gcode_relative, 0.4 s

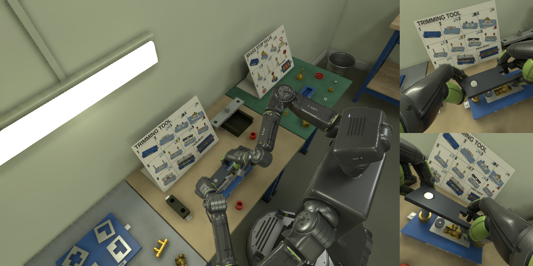R 431 80 123, 13 11 -99, 98 -15 11, 19, tips 15 31 121, 23 68 124, 6 61 122, -10 43 57, -22 42 51. L 447 204 131, -2 -44 -90, -99 12 -3, 0, tips 13 -50 117, 24 -63 125, 5 -55 122, -10 -43 56, -22 -42 51. Base. Camera 167 585 1143, 39 -47 -79, -81 -58 -6

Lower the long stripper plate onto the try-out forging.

T1 G91 G1 X1.7 Y-0.6 Z-1.0 A-1.6 B-4.0 C-0.6 S6.0
T1 M100 (thumb) -0.8 -12.8 6.1
T1 M100 (index) 0.5 7.2 2.2
T1 M100 (middle) 0.3 6.2 2.4
T2 G91 G1 X0.6 Y2.3 Z-4.8 A0.0 B0.0 C0.0 S61.2
T2 M100 (thumb) -4.4 59.9 15.4
T2 M100 (index) 3.5 -43.6 7.8
T2 M100 (middle) 1.4 -42.6 9.2
T2 M100 (ring) 0.2 3.0 9.3
T2 M100 (little) 0.2 2.4 5.1
